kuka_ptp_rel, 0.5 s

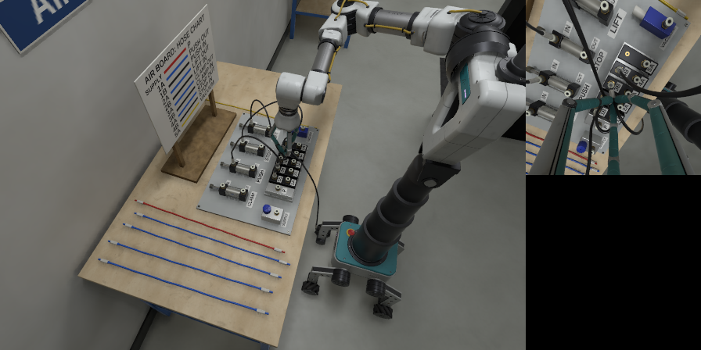R joints 78 29 -97 118 75 -84 -89, 467 -15 974, 0 0 -100, -100 3 0, 4, tips 0 -7 199, 8 5 200, -7 5 200. Torso joints 500. Base. Camera 327 669 1841, 18 -53 -83, -95 -30 -1

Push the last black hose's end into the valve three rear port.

GRIP(0.0)
